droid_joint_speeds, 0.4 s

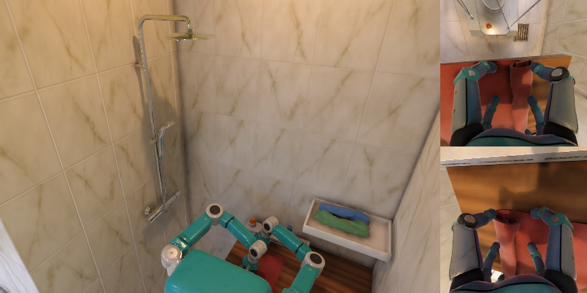R joints 84 31 -63 85 -91 82 24, 494 -13 36, 0 27 -96, -70 -69 -20, 77, tips 0 -45 123, 45 0 123, 0 46 123, -46 0 123. L joints 107 15 -84 101 -77 91 -119, 306 -16 34, 0 26 -97, -70 69 18, 77, tips 0 45 123, 44 0 123, 0 -46 123, -46 0 123. Torso joints 330. Base. Camera -615 -357 1357, 77 42 -49, 47 -88 0

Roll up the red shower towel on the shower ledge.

[0.06, -0.02, -0.02, -0.01, 0.00, 0.06, 0.03, 0.51, 0.000, 0.024, 0.000, -0.025, 0.000, 0.000, 0.000, -0.023, 0.000, 0.023, 0.000, 0.000, 0.00, 0.06, 0.04, 0.05, 0.00, -0.03, 0.01, 0.51, 0.000, -0.024, 0.000, -0.025, 0.000, 0.000, 0.000, 0.024, 0.001, 0.024, 0.000, 0.000, 0.000, 0.000, 0.000, 0.000]
